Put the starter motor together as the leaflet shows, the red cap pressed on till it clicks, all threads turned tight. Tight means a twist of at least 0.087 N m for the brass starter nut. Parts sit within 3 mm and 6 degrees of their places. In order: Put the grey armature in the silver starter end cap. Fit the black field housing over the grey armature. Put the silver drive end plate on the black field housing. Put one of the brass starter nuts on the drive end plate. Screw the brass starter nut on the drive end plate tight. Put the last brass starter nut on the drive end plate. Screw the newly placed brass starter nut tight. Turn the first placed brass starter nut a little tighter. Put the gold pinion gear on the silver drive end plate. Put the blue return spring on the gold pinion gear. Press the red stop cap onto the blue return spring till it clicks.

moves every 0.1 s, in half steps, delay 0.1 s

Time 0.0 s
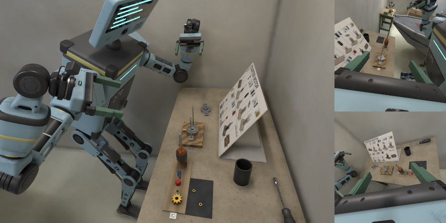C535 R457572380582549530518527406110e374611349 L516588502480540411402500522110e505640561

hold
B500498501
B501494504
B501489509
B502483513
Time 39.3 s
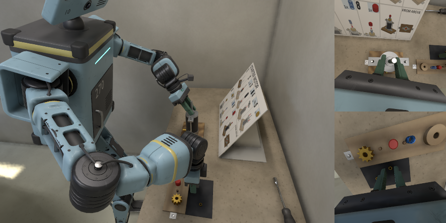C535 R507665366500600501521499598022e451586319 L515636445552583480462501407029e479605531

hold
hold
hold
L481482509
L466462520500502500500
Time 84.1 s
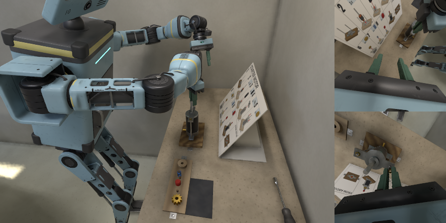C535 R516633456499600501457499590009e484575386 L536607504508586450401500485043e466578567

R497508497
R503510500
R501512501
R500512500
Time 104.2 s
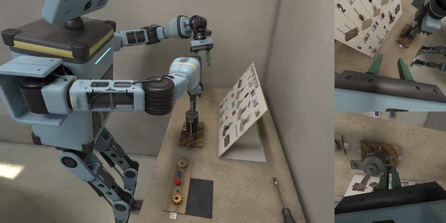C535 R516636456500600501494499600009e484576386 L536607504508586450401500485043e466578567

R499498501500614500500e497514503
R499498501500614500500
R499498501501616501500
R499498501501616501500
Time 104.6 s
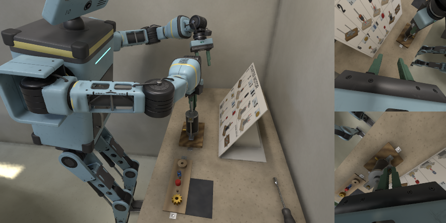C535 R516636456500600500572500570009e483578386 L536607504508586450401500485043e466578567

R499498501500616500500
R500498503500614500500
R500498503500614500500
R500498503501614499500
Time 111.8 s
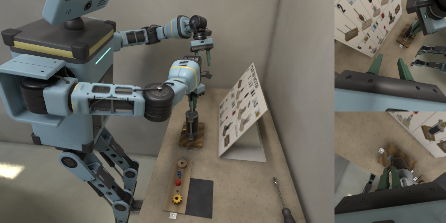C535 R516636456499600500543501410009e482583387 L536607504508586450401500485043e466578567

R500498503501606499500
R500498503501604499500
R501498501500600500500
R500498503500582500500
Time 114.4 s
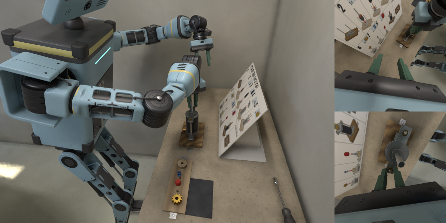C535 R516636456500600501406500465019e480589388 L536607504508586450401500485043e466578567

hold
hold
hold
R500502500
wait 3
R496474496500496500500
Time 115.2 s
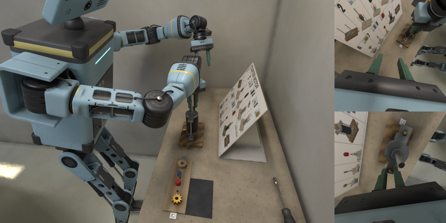C535 R516636456500600501406500465019e480590388 L536607504508586450401500485043e466578567

R484452491500488500503
R461458475500466500500e508480456
R436482458500440500500e505484432
R432494446499428501500e500492426
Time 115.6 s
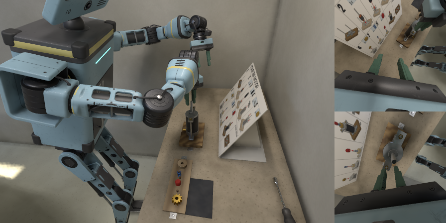C535 R511629454500600501412501453022e481586383 L536607504508586450401500485043e466578567

R448498444499426501500e496496434
R485502445499426501500
R522500449499428501500
R546504455499432501500
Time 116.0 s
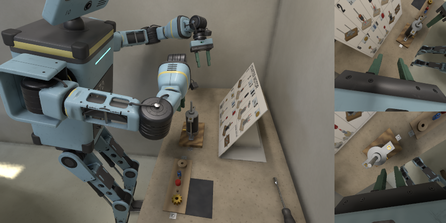C535 R501628442500600501449501414022e481585368 L535607504508586450401500485043e466578567

R552512461500442500500
R537526474500466500500
R515534489
R504526498
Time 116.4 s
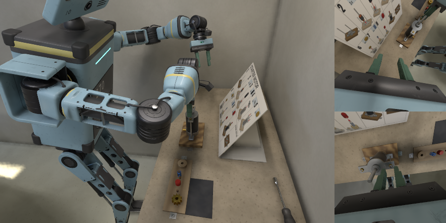C535 R511631434499600500487500401022e480583363 L536607504508586450401500485043e466578567

R500510500500500500500
hold
hold
R500502500
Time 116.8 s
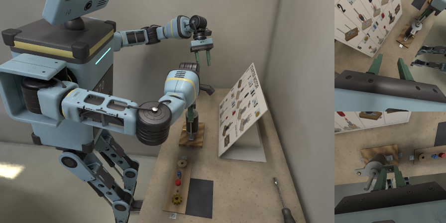C535 R511635433499600500488500401022e480585363 L536607504508586450401500485043e466578567

R499506501
R499508501
R497506500500500500478
R500504500
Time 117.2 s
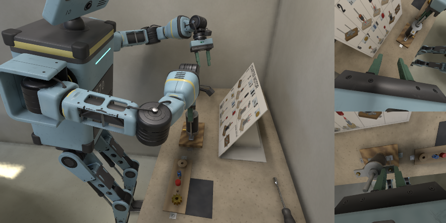C535 R511636434499600500488500401022e480585363 L536607504508586450401500485043e466578567

hold
hold
R500500500500504500500
R500500500500526500500
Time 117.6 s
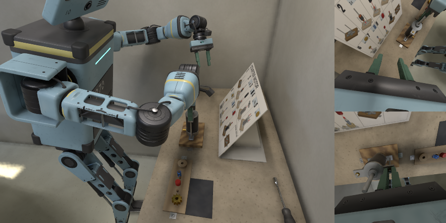C535 R511636433499600500487500401009e480585363 L536607504508586450401500485043e466578567

R500500500500550500500
R500500500500562500500
R500500500500562500500
R500500500500562500500
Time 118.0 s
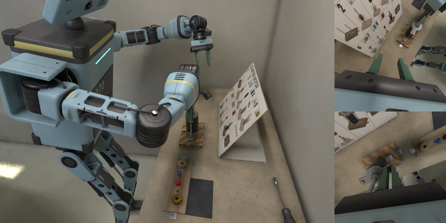C535 R511636434499600501448500414009e479587363 L536607504508586450401500485043e466578567

R500500500500564500500
R500500500500562500500
R500500500500560500500
R500500500500538500500
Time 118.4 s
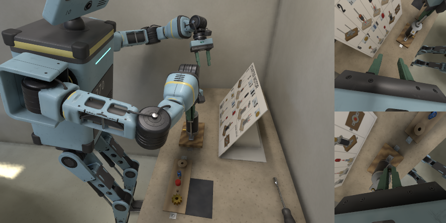C535 R511636434499600501419500442010e479589364 L536607504508586450401500485043e466578567

hold
hold
R499500499500502500510
R499500499500502500509
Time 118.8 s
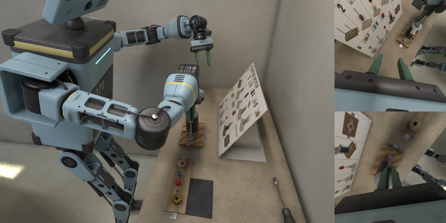C535 R511636434499600501413500451010e479590364 L536607504508586450401500485043e466578567

hold
hold
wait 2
R500476494499498499500
R495456482497498497531
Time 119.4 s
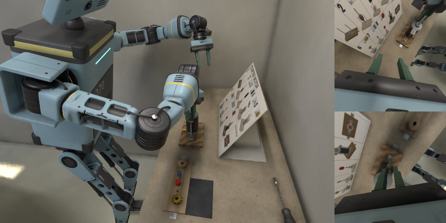C535 R511634433500600501413500451019e479589363 L536607504508586450401500485043e466578567

R486474450493498496500
R478508420488496492500
R474524403485496489500
R474524403487496491500
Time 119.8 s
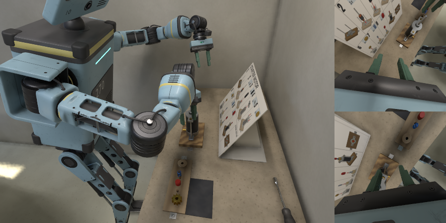C535 R507632421505600494414501449050e477587355 L536607504508586450401500485043e466578567

R473526405487496491500
R475526406485496489500
R475526406484496491500
R473526405485496492500
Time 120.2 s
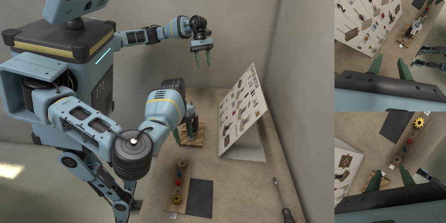C535 R502638399513598484416503447050e468588338 L536607504508586450401500485043e466578567

R473526405485496492500
R475526406485496492500e446488440
R473526408485496492500
R473526408485496492500
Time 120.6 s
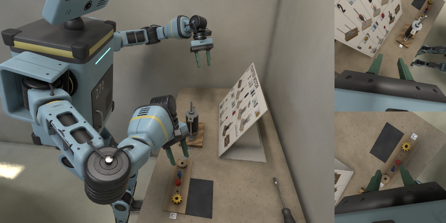C535 R496644378520594474417502444050e457587323 L536606504508586450401500485043e466578567

R473534408484496494500
R478538417484496494500
R485544445490498496500
R493546478496500499500
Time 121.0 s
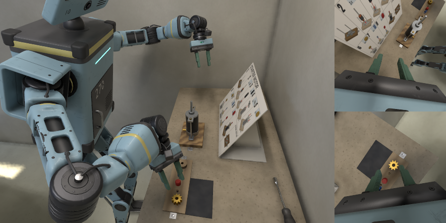C535 R490653359526590464419500441050e441587312 L536607504508586450401500485043e466578567

R500530494499500499500
hold
hold
hold
R504520496e503502503
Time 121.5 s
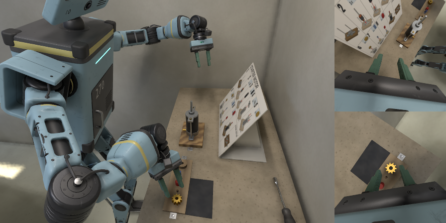C535 R490657358526589464419500441050e441588312 L536607504508586450401500485043e466578567

R507542490e502508504
R507544490
R505534491
R503522494
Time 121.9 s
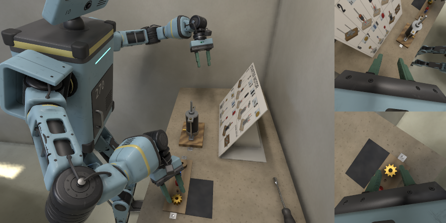C535 R491664356526589464419500441050e441590313 L536607504508586450401500485043e466578567

R501510499
R500504500
hold
hold
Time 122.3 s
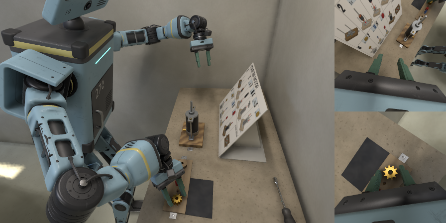C535 R492667356526589464419500441050e441591313 L536607504508586450401500485043e466578567

R500500500500500500460
R500500500500500500460
R500500500500500500460
R500500500500500500464
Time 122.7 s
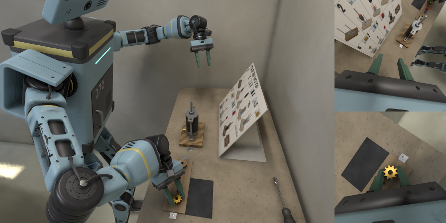C535 R492667356526589464419500441036e441591313 L536607504508586450401500485043e466578567

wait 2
R500470500
R502442504500498500500
R505434521500490500500
R509442538500480500500
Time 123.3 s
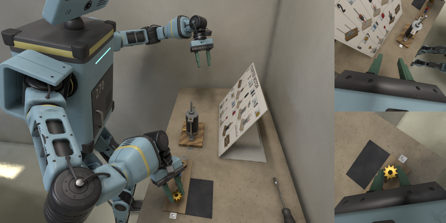C535 R492659357527589464420500440036e441588312 L536607504508586450401500485043e466578567

R514450553500470500500e527484512
R516456563500466500500e535486515
R516462566500464500500e536490520
R516464566500464500500e534492523
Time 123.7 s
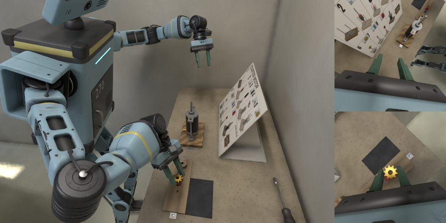C535 R494649367534589470433500426036e446585314 L536607504508586450401500485043e466578567

R514462567500464500500e535490524
R514462567500464500500e537488525
R514464567500464500500e535488527
R516462569501466499500e534486528
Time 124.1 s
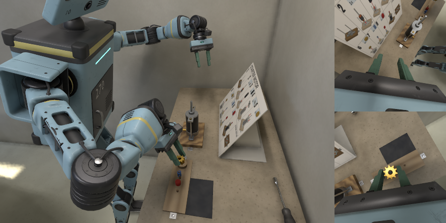C535 R497641382540589480456500410036e454583319 L536607504508586450401500485043e466578567

R514462567501464499500
R513464566500464500500
R513462569500464500500
R513464569500464500500
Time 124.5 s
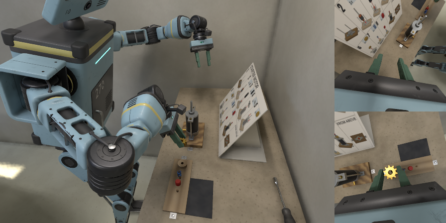C535 R500633396545589492482500402036e461580325 L536607504508586450401500485043e466578567

R514464567500464500500
R513462566501466501500e530474533
R512460567501464501500e530472533
R512462567500464500500e527476536
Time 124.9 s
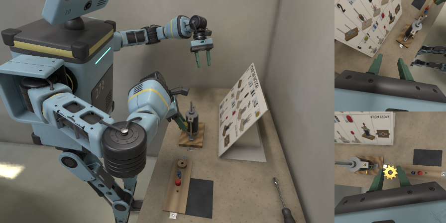C535 R503625412545589505510500400036e468576333 L536607504508586450401500485043e466578567

R512462573500464500500e529478543
R513460577501464499500e529478548
R512470573501466499500e526484546
R511480565501470499500
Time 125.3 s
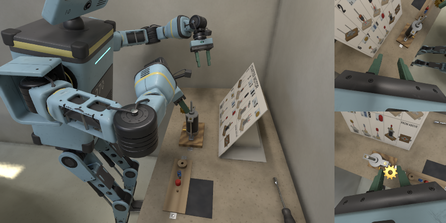C535 R506615430541589518540500408036e476570345 L536607504508586450401500485043e466578567

R511498556500482500500
R509512549
R506510529
hold
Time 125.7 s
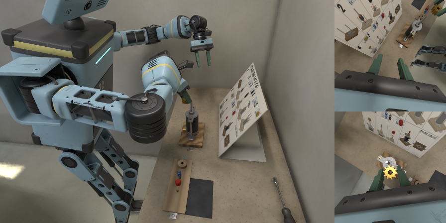C535 R508615441539589523550500413036e479571352 L536607504508586450401500485043e466578567

hold
hold
hold
hold
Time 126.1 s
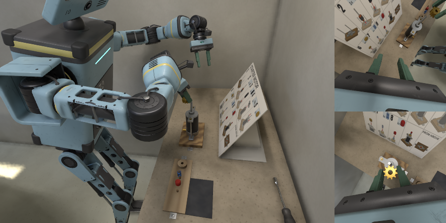C535 R509615442539589523549500413036e479571353 L536607504508586450401500485043e466578567

R512502508
R523504513
R523504513
R517504511 L500500500
